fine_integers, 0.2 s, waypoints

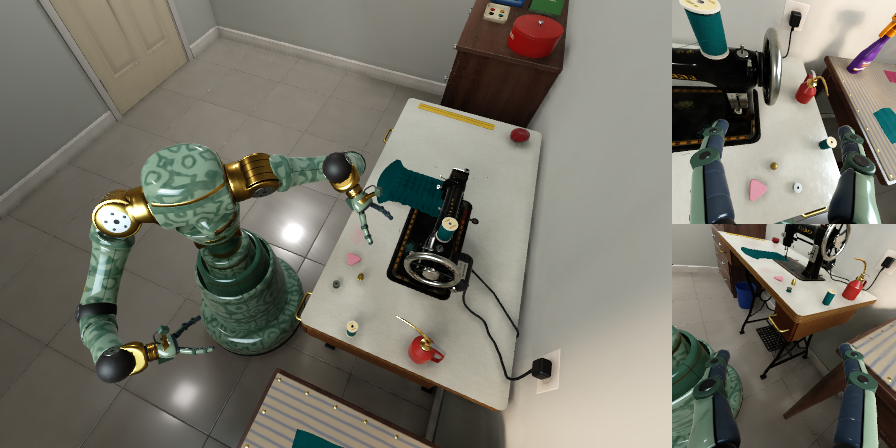R 372 -63 864, -13 92 -36, 93 24 27, 83, tips 0 -50 96, 0 49 97. L 329 391 994, 73 35 -58, 54 -82 19, 83, tips 0 50 96, 0 -49 97. Camera 680 128 1650, -51 22 -83, 37 93 2
37154,-6294,86359,-11337,-17894,-11034,8320,0,-4950,9645,0,4898,9687,32902,39071,99422,-25609,-9050,-13864,8320,0,4964,9637,0,-4934,9671

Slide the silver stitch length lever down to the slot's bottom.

37160,-6307,86297,-11337,-17896,-11045,8320,0,-4950,9645,0,4898,9687,32910,41498,97799,-24626,-9553,-12743,8320,0,4966,9636,0,-4936,9670
